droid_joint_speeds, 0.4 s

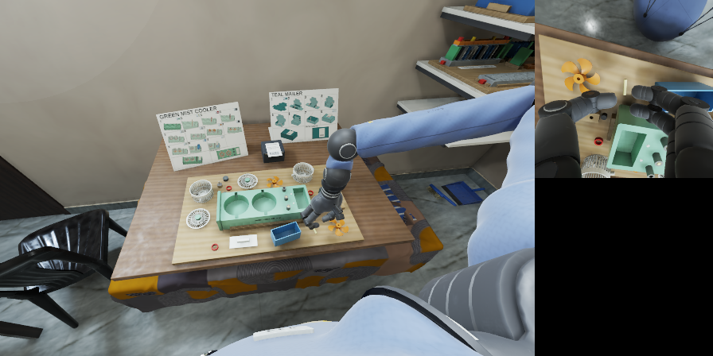R joints 96 65 -119 136 -70 -15 67, 473 -351 895, 0 2 -100, 1 100 2, 20, tips 0 -22 159, 15 20 160, -15 20 160. Torso joints 783. Base. Head -18 47. Camera 131 -32 1598, 65 -20 -73, -30 -95 0

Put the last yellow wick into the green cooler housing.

[-0.04, -0.01, -0.01, -0.02, 0.03, -0.03, -0.02, 0.87, 0.000, 0.000, 0.000, 0.000, 0.000, 0.000, 0.000, 0.000, 0.000, 0.000, 0.000, 0.000, 0.000, 0.00, 0.00]
